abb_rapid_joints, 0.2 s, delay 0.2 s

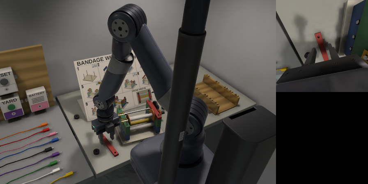R joints -38 44 114 0 22 30, 320 204 31, 0 0 -100, 14 -99 0, 42. Torso joints 581. Base. Camera -409 462 851, 71 -39 -59, -46 -89 4
MoveAbsJ [-38.1,44.4,113.7,-0.2,22.1,30.5], vmax, fine, tool0;
g_MoveTo 41.8;
Set_torso [581.5];
Set_base [0.0,0.0,0.0];

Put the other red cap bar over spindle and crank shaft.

MoveAbsJ [-38.2,47.2,113.5,-0.4,19.3,30.9], vmax, fine, tool0;
Set_base [-0.1,-0.1,0.0];
